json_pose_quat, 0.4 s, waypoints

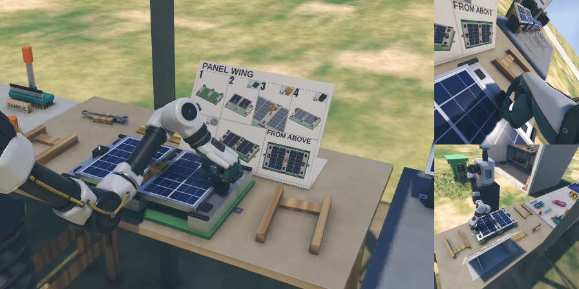R 551 -393 70, -1 0 -100, 32 -95 0, 2, tips 18 35 105, 18 59 108, 7 45 62, -10 43 56, -22 42 51. Base. Camera -527 -885 811, 80 38 -47, 44 -90 2
{"arm": {"position": [0.551, -0.393, 0.070], "rotation": [0.002, -0.987, -0.160, 0.002], "gripper": 0.002, "thumb": [0.018, 0.035, 0.105], "index": [0.018, 0.059, 0.108], "middle": [0.007, 0.045, 0.062], "ring": [-0.010, 0.043, 0.056], "little": [-0.022, 0.042, 0.051]}, "base": [0.000, 0.000, 0.000]}

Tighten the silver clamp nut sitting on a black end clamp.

{"arm": {"position": [0.551, -0.394, 0.073], "rotation": [0.002, -0.979, -0.204, 0.004], "gripper": 0.008, "thumb": [0.018, 0.030, 0.106], "index": [0.018, 0.063, 0.108], "middle": [0.007, 0.044, 0.064], "ring": [-0.010, 0.042, 0.057], "little": [-0.022, 0.041, 0.052]}}
